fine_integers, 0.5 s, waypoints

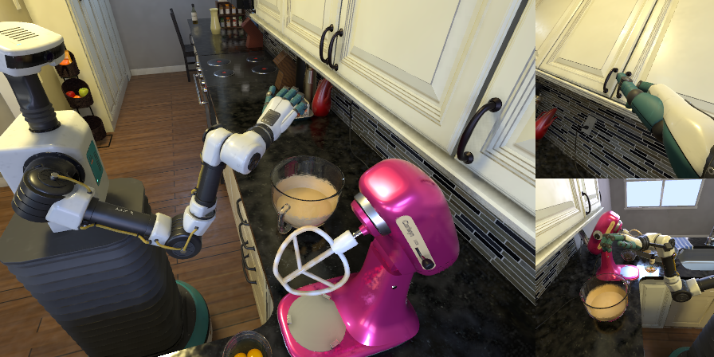R 626 -101 374, 62 63 -46, 44 21 87, 0, tips 65 96 80, 23 80 105, 5 84 111, -13 78 106, -31 68 91. Camera 381 -794 730, 21 76 -62, 96 -27 0
62624,-10061,37446,11157,21790,14107,0,6466,9569,7964,2293,8029,10519,471,8385,11104,-1341,7826,10562,-3144,6847,9066

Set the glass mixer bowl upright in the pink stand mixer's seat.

57907,-18298,30831,10347,15351,19190,0,6467,9568,7964,2294,8019,10515,470,8374,11100,-1360,7852,10614,-3148,6847,9061
